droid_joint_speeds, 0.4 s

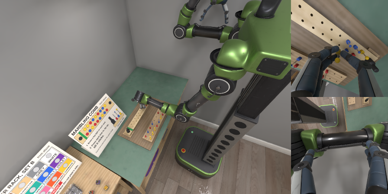R joints 0 78 130 0 112 0, 261 -219 1526, 0 0 -100, 100 0 0, 126, tips 0 -75 146, 12 74 147, -12 74 147. L joints 4 14 82 34 -75 120, 595 197 888, -1 0 -100, 59 -81 -1, 1, tips 0 10 146, 12 -9 147, -12 -7 147. Torso joints 726. Base. Camera 77 759 1898, 42 -50 -76, -83 -55 -9

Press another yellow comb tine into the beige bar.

[0.00, 0.00, 0.00, 0.00, 0.00, 0.00, 0.00, 0.000, 0.000, 0.000, 0.000, 0.000, 0.000, 0.000, 0.000, 0.000, 0.00, 0.01, -0.11, 0.02, 0.08, -0.06, 1.00, 0.000, 0.000, 0.000, 0.000, 0.000, 0.000, 0.000, 0.000, 0.000, 0.000, 0.000, 0.000, 0.000]
